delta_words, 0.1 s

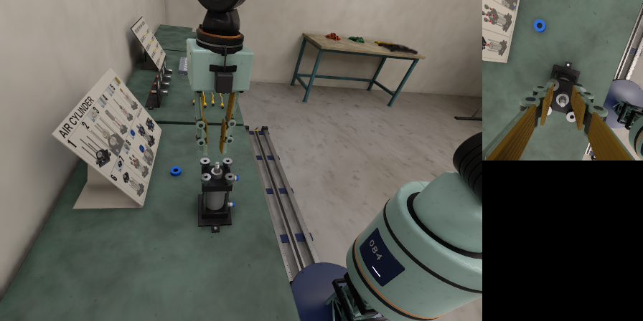R -26 359 477, 0 100 0, 96 0 28, 36. Camera 1433, 8 64 76, 99 -12 0

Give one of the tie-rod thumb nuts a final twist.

R left 9 near 1 ccw 20
